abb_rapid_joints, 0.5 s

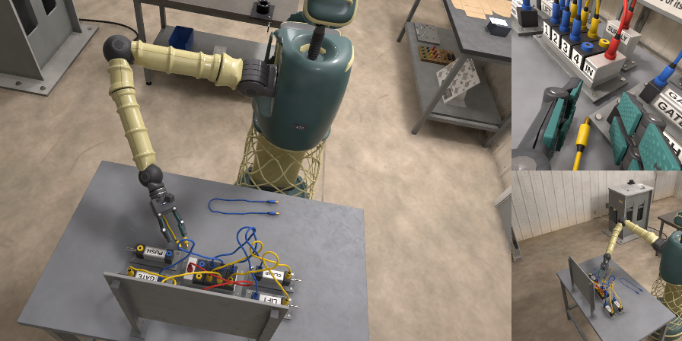R joints 160 76 -8 119 33 -5 53, 687 -434 77, 72 51 -46, 57 -82 0, 42. Torso joints 641. Base. Camera 1301 -244 1299, -61 5 -79, -6 99 11
MoveAbsJ [160.4,76.1,-7.8,118.5,33.1,-5.0,53.4], vmax, fine, tool0;
g_MoveTo 42.5;
Set_torso [641.0];
Set_base [0.0,0.0,0.0];

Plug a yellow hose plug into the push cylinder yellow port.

MoveAbsJ [169.2,78.3,-18.5,119.7,42.4,-5.3,41.3], vmax, fine, tool0;
g_MoveTo 20.5;
Set_base [0.1,0.0,0.0];
